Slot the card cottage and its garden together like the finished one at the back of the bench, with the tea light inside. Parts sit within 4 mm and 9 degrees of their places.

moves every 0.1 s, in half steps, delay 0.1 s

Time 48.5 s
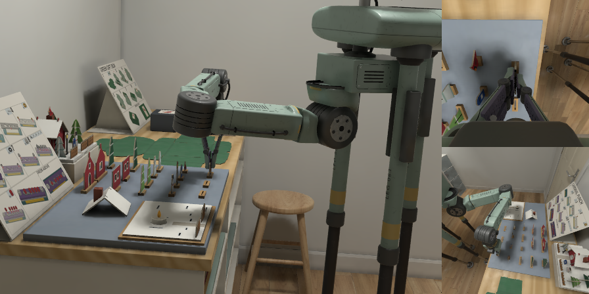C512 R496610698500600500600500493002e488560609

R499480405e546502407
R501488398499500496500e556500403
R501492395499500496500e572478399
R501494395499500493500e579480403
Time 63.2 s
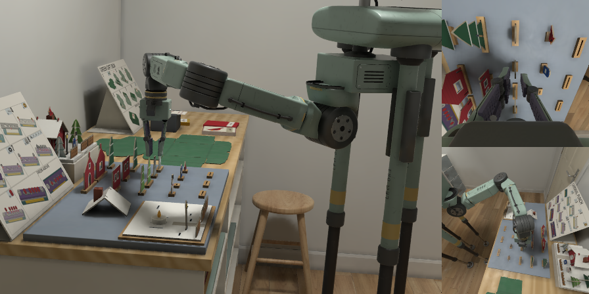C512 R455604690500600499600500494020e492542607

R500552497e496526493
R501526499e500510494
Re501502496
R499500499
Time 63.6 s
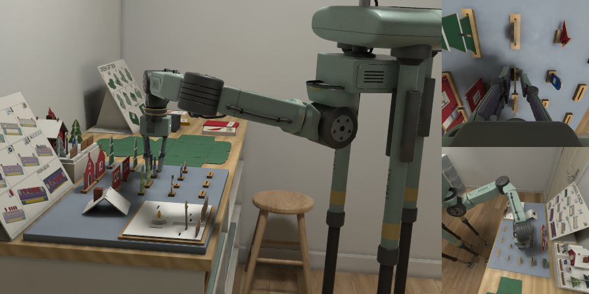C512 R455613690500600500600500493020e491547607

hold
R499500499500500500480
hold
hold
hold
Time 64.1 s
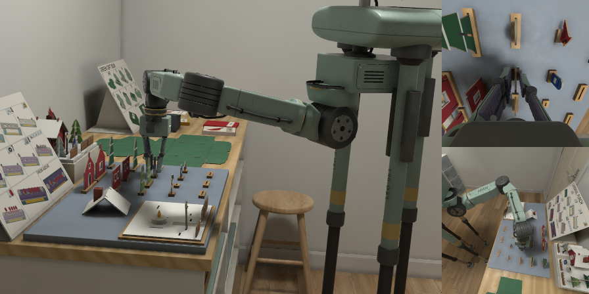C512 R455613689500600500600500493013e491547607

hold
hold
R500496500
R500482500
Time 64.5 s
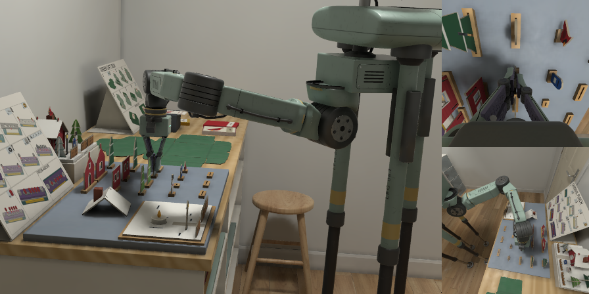C512 R455613689500600500600500493003e491547607

R501462496
R504438479
R510422459e527462468
R516426434500500497500e540462447
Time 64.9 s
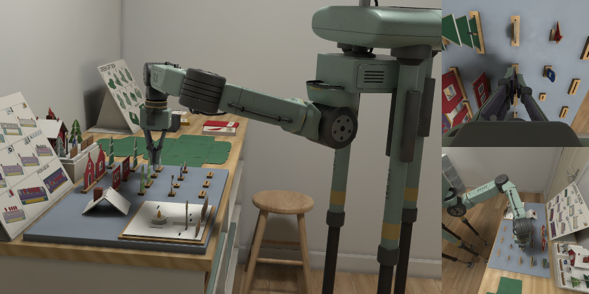C512 R455606688500600500600500494002e492545605

R522440411e549472433
R525460400500500494500e554486424
R525470394e559494423
R526480393499500496500e561500426
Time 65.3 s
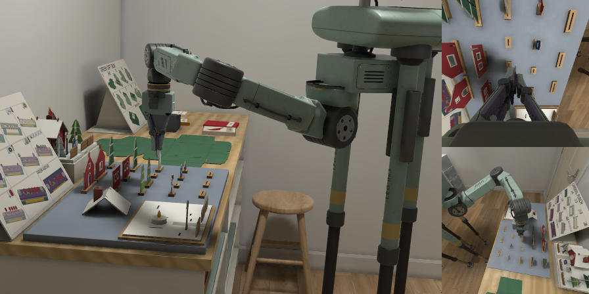C512 R460592671501600500600499494002e503538591

R526488390499500496500e567506426
R526494387500500494500e570510431
R525498388e571514436
R525500388499500496500e573514440
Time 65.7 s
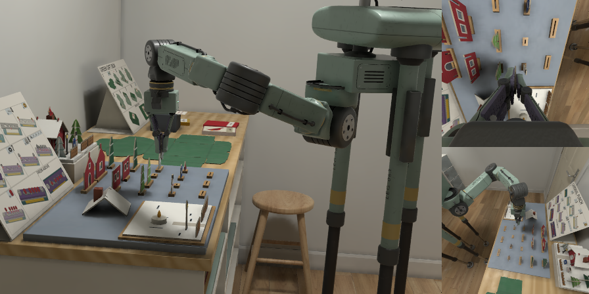C512 R465589648504600501600496494002e516539576

R528502391e573514448
R528504391499500496500e574516453
R526504390499500496500e574516458
R525504391499500496500e572510465
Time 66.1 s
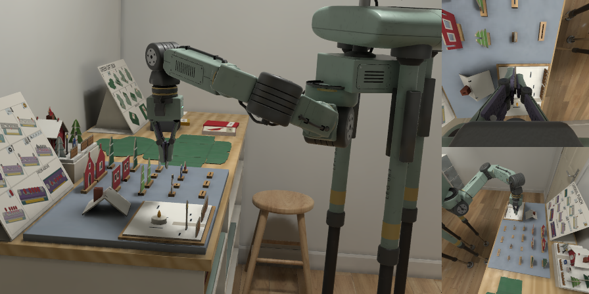C512 R471590625506600500600494494002e533543564

R525506391499500496500e577488475
R526506390499500496500e577484481
R526506393e565498484
R525510391499500496500e561512482
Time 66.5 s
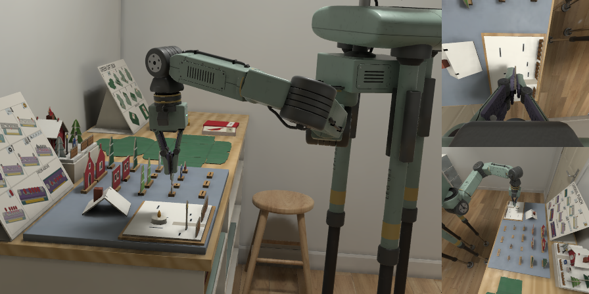C512 R476591601509600500599491494002e549543558

R525512391e558496491
R526514393499500496500e555484496
R525522397e547494496
R515550435e526520492
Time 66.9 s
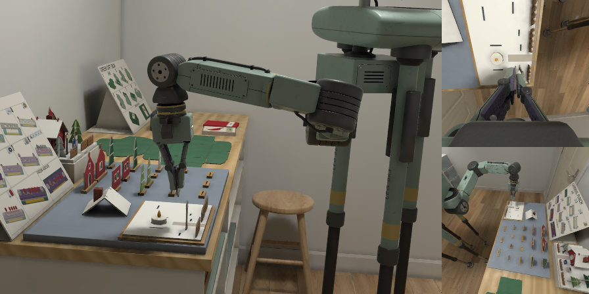C512 R482593578511599500599489494002e562542555

R506578472e511538489
R501574496e503534492
R500550500
R499526501
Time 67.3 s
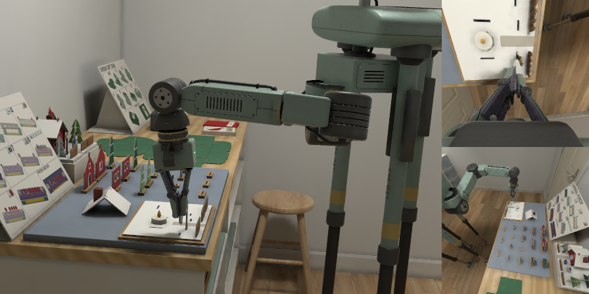C512 R484606569512599500599488494002e565548553

hold
hold
hold
hold
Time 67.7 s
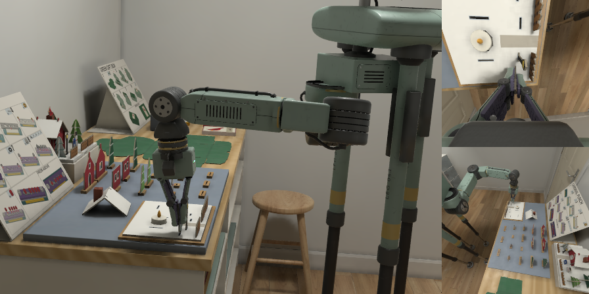C512 R484609569512599500599488494002e565550553

R501506501
R501512501
R497512500
R493506499
R492504500
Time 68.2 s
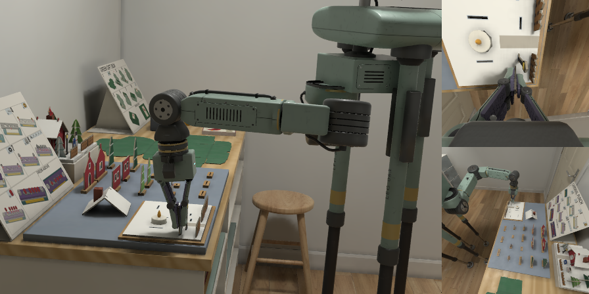C512 R484611570512599500599488494003e565551553

R492504500
R497504500500500508500
R503502500500500520500
R506504500501500521500
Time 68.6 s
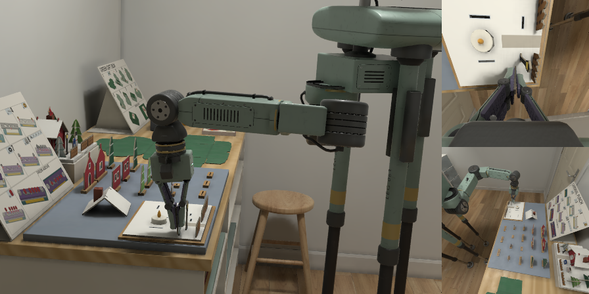C512 R483611569511599500599489494003e565551553

R506506500503500514500
R503508500
R503508500
R501504501
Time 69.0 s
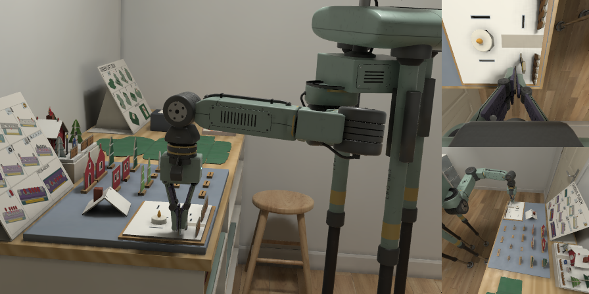C512 R484612569500600501600500494003e573554552

R501502501
hold
R500502500500500500500
R500500500500500500510
R500500500500500500508e501490501
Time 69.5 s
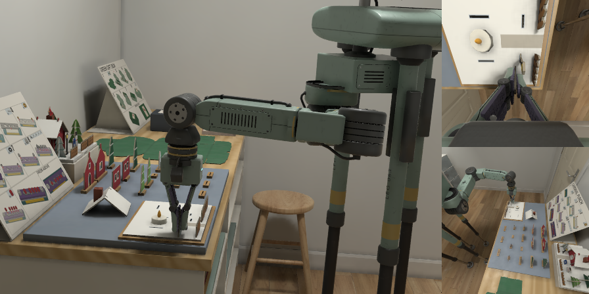C512 R484613569500600500600500494002e573555552

Re501490501
R500500500
hold
hold
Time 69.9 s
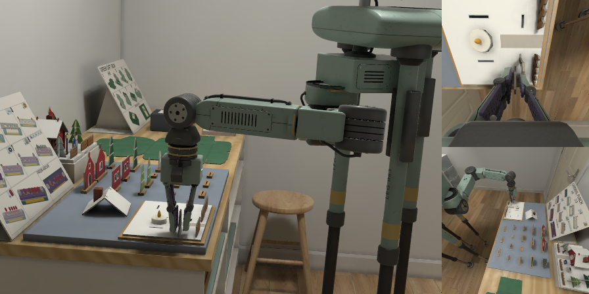C512 R484613569500600500600500494014e573553552

R500500500
hold
R500498500500500500506
R500484500
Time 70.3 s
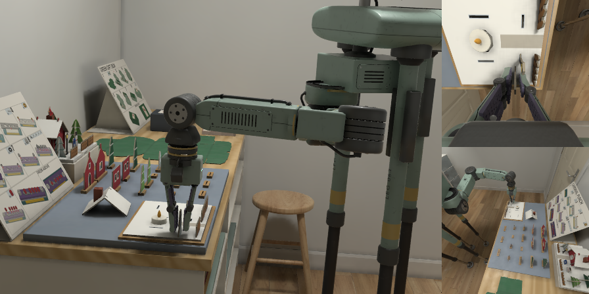C512 R484613569500600500600500494014e573553552

R500464500
R500438503
R499416510e494458508
R494410534e483450511
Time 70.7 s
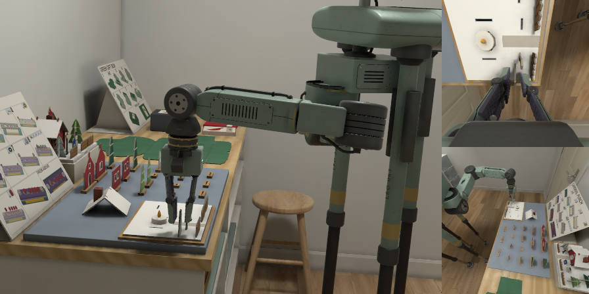C512 R484605570500600500600500494020e573551553

R487420561e473452513
R482440585e460458514
R481458597e453462515
R481472603e448470515
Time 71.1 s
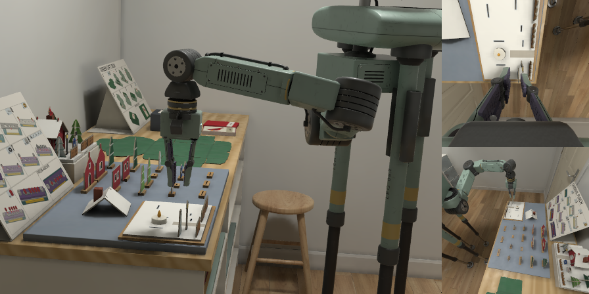C512 R482589581500600500600500494020e568541555

R478480606e442472518
R479490607e438476519
R479494610e432478522
R478496609e418504519
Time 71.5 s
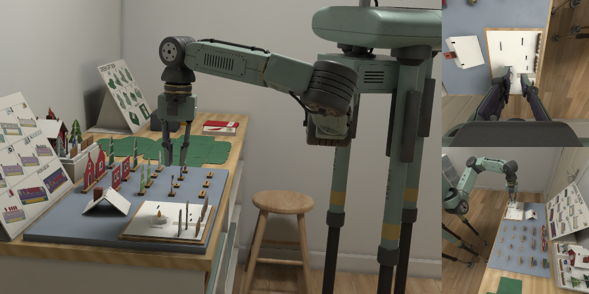C512 R478584603500600500600500494020e556534559

R479500607e414512523
R479504607e418500533
R478504609
R478504609e409510545
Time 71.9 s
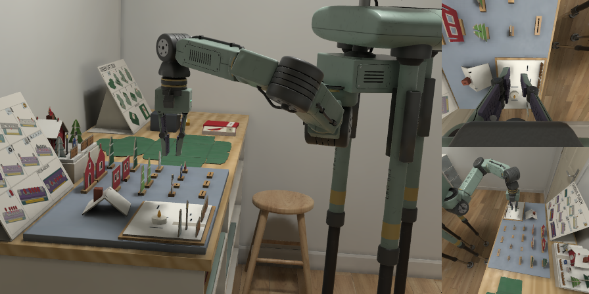C512 R473584626500600500600500494020e538534565

R478508609e408516549
R478510609e413506557
R478510609e423494564
R479510607e424504569
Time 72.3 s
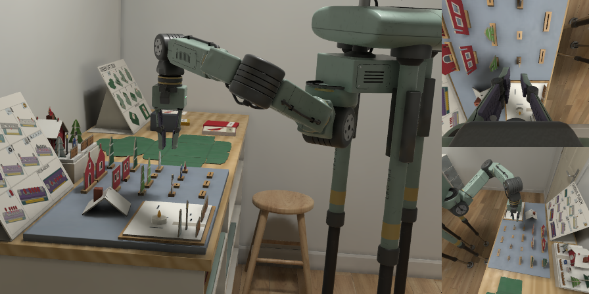C512 R468585649500600500600500494020e519535576

R479512607e420524573
R479514604
R479516607
R479518607e446502587
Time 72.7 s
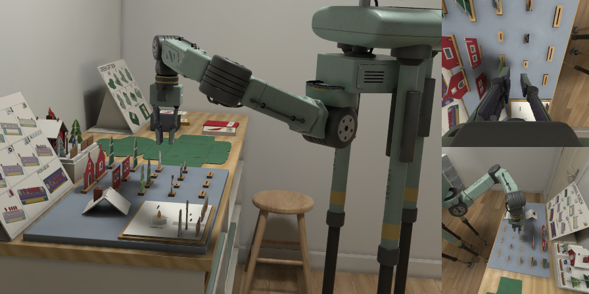C512 R464588672500600500600500494020e503537591

R478520606e451502590
R479524604e455506592
R479530602e463512587
R481540592e468520582
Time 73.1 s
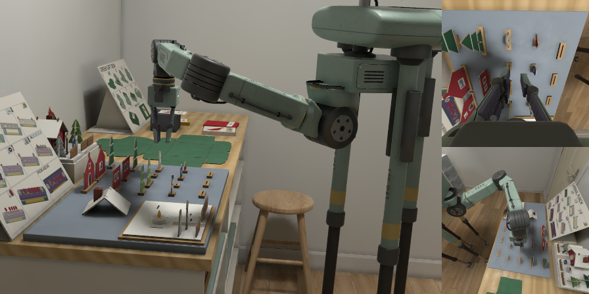C512 R460592695501600500600499494020e492538611

R484552578e473528572
R490552547e483526542
R496542518
R499524501
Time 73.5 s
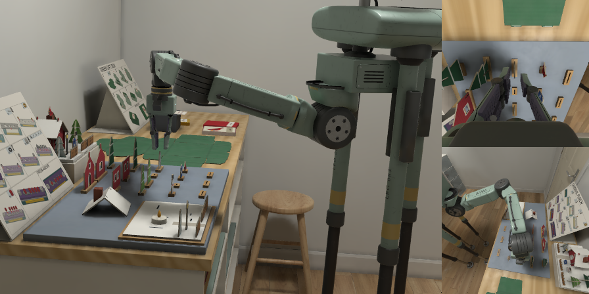C512 R457602711500600500600500494020e486543626

R499510499
hold
hold
R500500497500500500480
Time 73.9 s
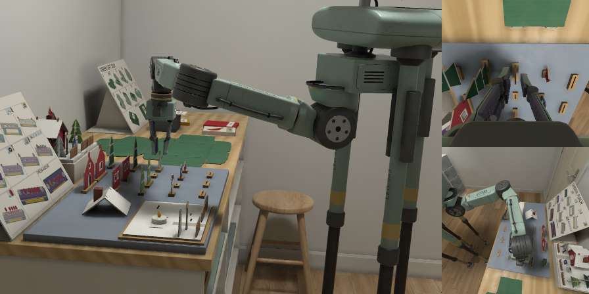C512 R457605711500600500600500494020e486545626

hold
R500500500
hold
hold
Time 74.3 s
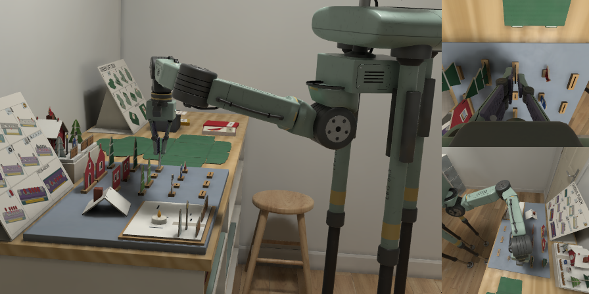C512 R457605711500600500600500494004e486545625

hold
hold
hold
R500482500
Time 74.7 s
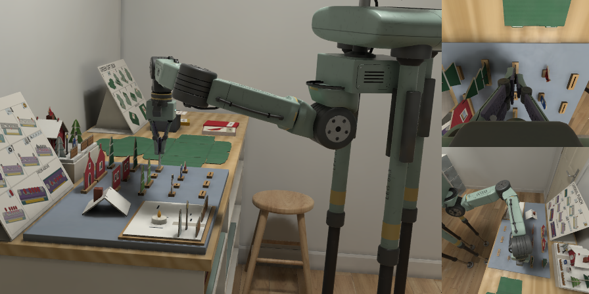C512 R457605711500600500600500494003e486545625

R500466494500498500500
R506456466500490500500
R513460434500480500500e523470438
R518466410500472500500e535468415
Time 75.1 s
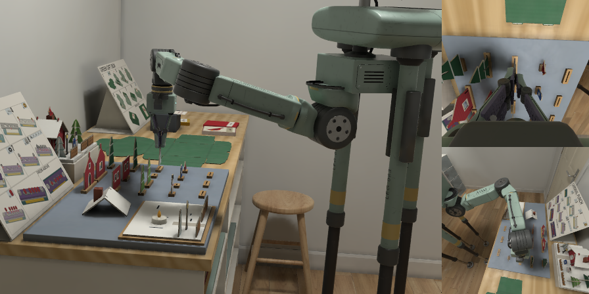C512 R457598707499600500600501499003e487542623

R519472400499468499500e540474410
R519478394500466497500e546482410
R518482395500466497500e552482413
R519484394499466499500e550504411
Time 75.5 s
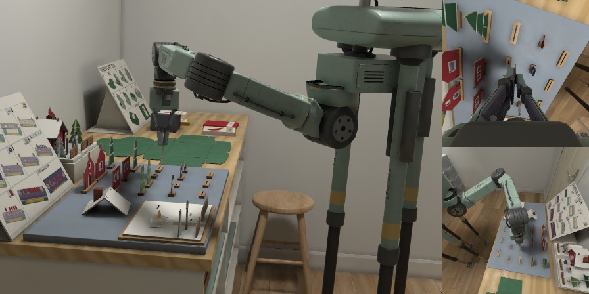C512 R461593685499600501598500522003e496537604

R519484394499466499500e546522416
R519484394499466499500e554516418
R519484391499466499500e567500423
R521486396499466499500e571496430
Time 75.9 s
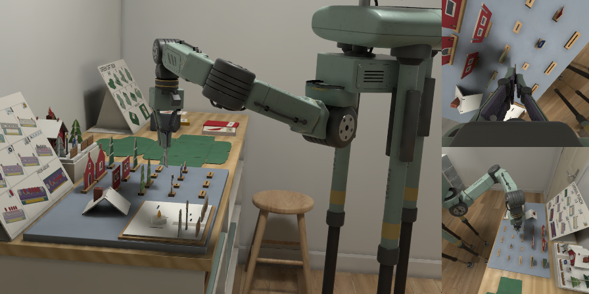C512 R465589663499600501589500545003e507538586

R519486394499466499500e575498434
R519488394499466499500e578498440
R519488394500466500500e580500447
R519486397500466500500e580500453
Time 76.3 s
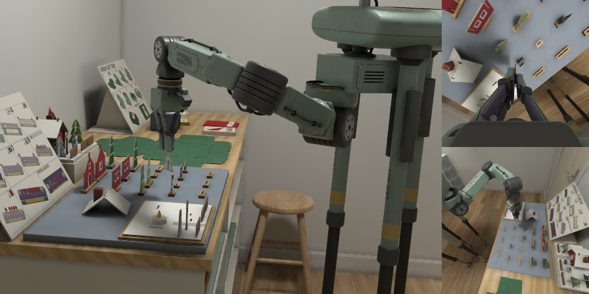C512 R470586641499600501575500566003e523538571

R519486394500466500500e581500457
R519488394499466499500e577502464
R518490393499466499500e577502470
R518490395499468499500e578488479
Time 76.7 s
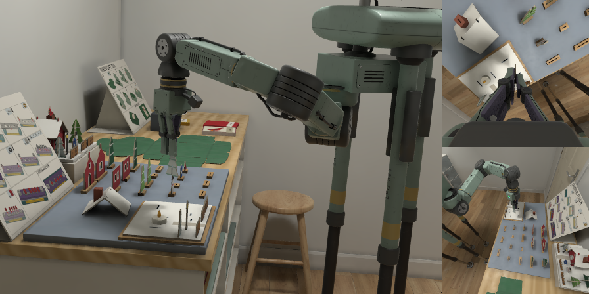C512 R474583618499600501557500582003e540538562

R518490393500466500500e579484484
R521492396500466500500e571492486
R519494394500466500500e564502488
R519496394499466499500e557502492
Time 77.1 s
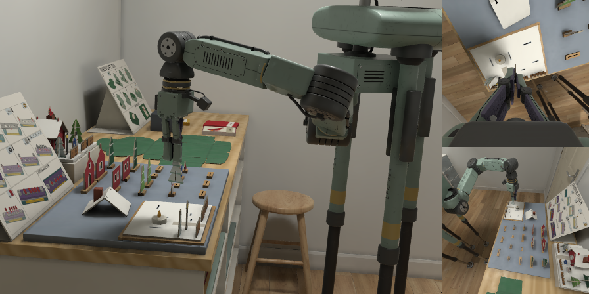C512 R478582596499600501535499594003e557537558

R519500397497468500500e550506493
R518506401497470500500e542508495
R515516412500472500500e534510495
R509526444500482500500
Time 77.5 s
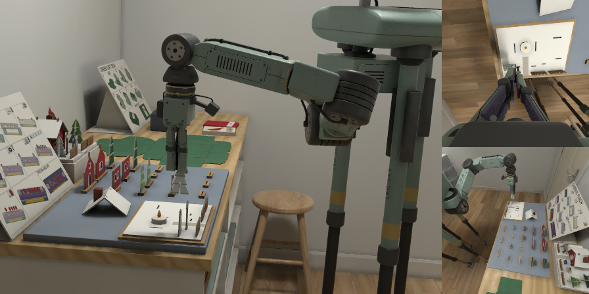C512 R482582574499600501512499599003e568539556

R504532479
R501522499497498500500
R499508501
R499500501500500500500
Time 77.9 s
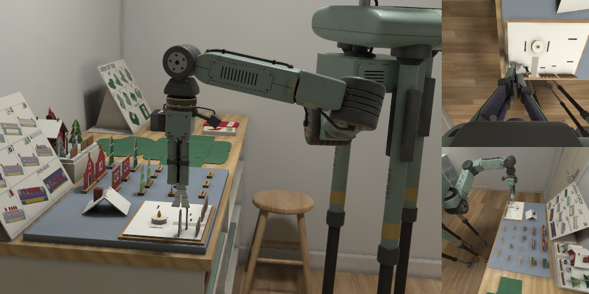C512 R483587569499600500506500600003e571541555

hold
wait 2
R499510501
R500522503
R500536503
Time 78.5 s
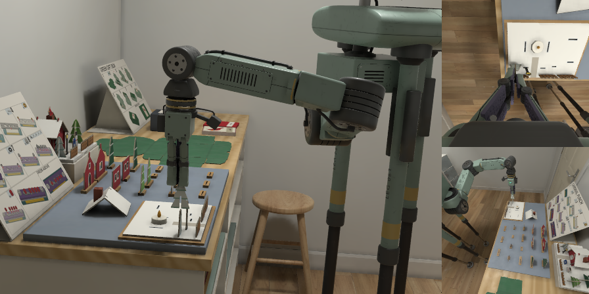C512 R482588570499600500506500600003e571542555

R500542500
R500536500
R500524500e504506499
R500510500
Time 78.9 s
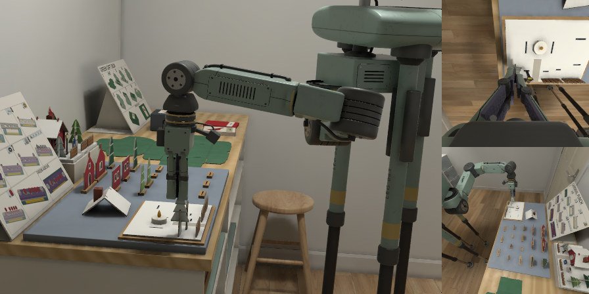C512 R482596570499600500506500600003e571546554

hold
hold
R500522497
R500538497
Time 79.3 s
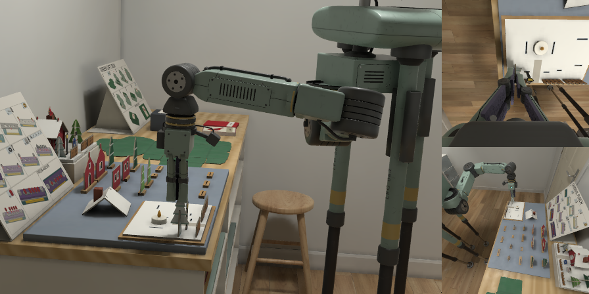C512 R482597570499600500506500600003e571546554

R500532500
hold
hold
R500502500500500500510
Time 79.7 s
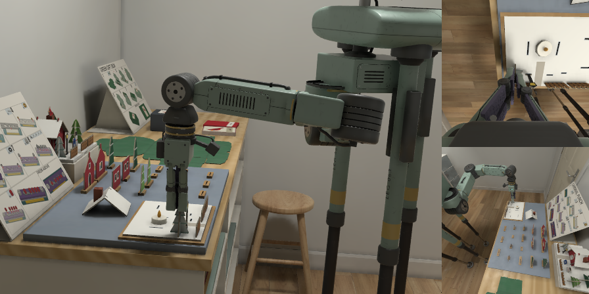C512 R482602570499600500506500600003e571549553

R500502500500500500508
hold
hold
hold
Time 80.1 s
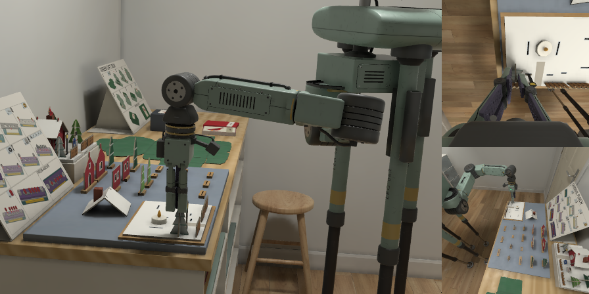C512 R482602569499600500506500600013e571548553

hold
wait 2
R500486500500502500506
R500468506
R498456535500512500500e491474506
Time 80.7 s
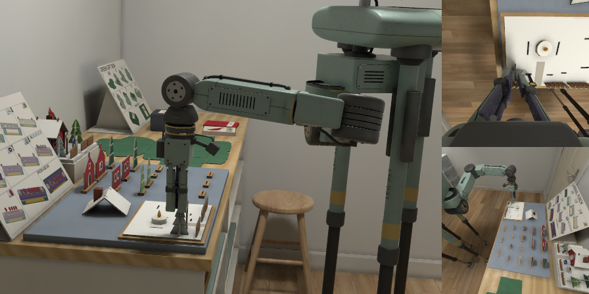C512 R482601570499600500507500600015e571548553

R495458566500526500500e482472507
R494468588500534500500e470480507
R494478596500536500500e463488505
R494488596500538500500e458492505
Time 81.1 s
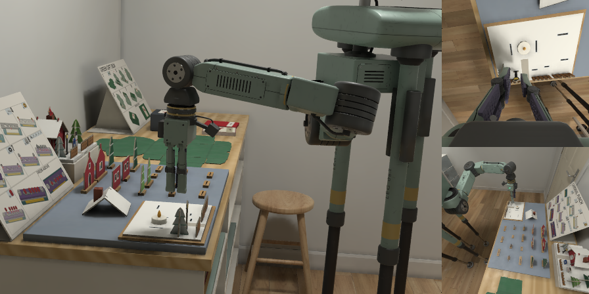C512 R482593582499600500522500597020e568543554

R494492599500538500500e452490508
R494494599501538499500e448492509
R495494600501538499500
R495498598501538499500
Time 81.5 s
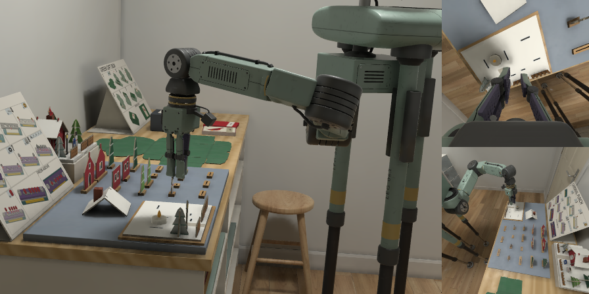C512 R480590602499600500548501588020e557541556

R492500598500538500500
R492500600501538501500e431494523
R494500596503538500500e430492529
R495502598501538499500e426492533
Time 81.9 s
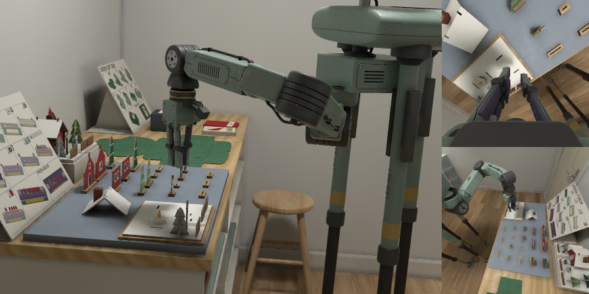C512 R479590623499600500570501571020e543540560

R495504598500538500500e423494539
R492504600500538500500e420498545
R494506599501538501500e423500550
R494510596501536501500e426502553
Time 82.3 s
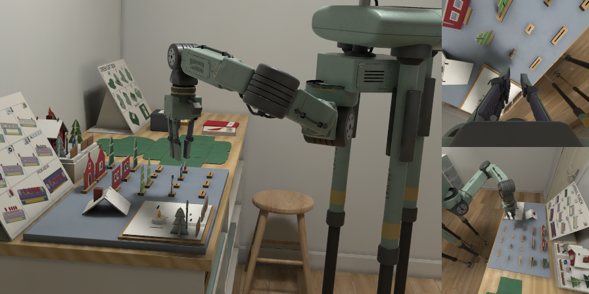C512 R478591644500600500587500548020e527539569

R494514599500538500500e425500560
R492518600501538499500e425506566
R494524599503538500500e430512569
R495534595501536501500e434516570
